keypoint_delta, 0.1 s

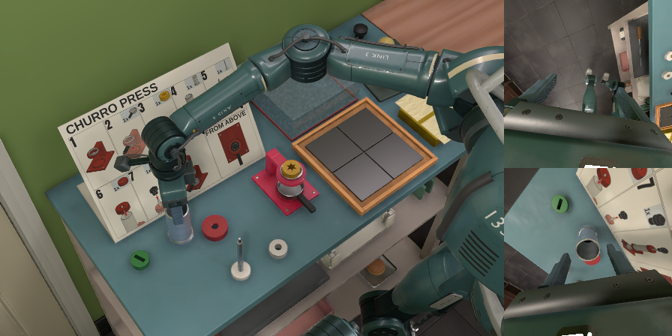R -158 1116 714, 0 100 0, -21 0 98, 68. L 89 979 287, 0 100 0, -8 0 100, 110. Base. Camera 1242, 0 81 58, 100 0 0

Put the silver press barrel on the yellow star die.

R500525500 L500500500
